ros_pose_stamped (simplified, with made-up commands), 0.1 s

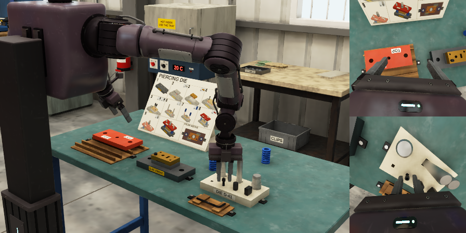R 396 -390 58, -1 -1 -100, 63 -78 0, 26. L 412 135 169, 49 -13 -86, -25 -97 0, 110. Base. Camera -762 -1142 724, 73 61 -31, 64 -76 0
right_pose: {position: {x: 0.3963, y: -0.3899, z: 0.0582}, orientation: {x: 0.943, y: 0.332, z: -0.004, w: 0.002}}
right_gripper: {position: 0.0258}
left_pose: {position: {x: 0.4123, y: 0.1345, z: 0.1694}, orientation: {x: 0.957, y: -0.124, z: 0.259, w: 0.032}}
left_gripper: {position: 0.1099}
base: {forward: 0.0000, left: 0.0000, turn_left: 0.000}

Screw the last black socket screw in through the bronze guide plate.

right_pose: {position: {x: 0.3968, y: -0.3898, z: 0.0588}, orientation: {x: 0.943, y: 0.332, z: -0.003, w: 0.002}}
right_gripper: {position: 0.0000}
left_pose: {position: {x: 0.4122, y: 0.1347, z: 0.1694}, orientation: {x: 0.957, y: -0.124, z: 0.260, w: 0.032}}
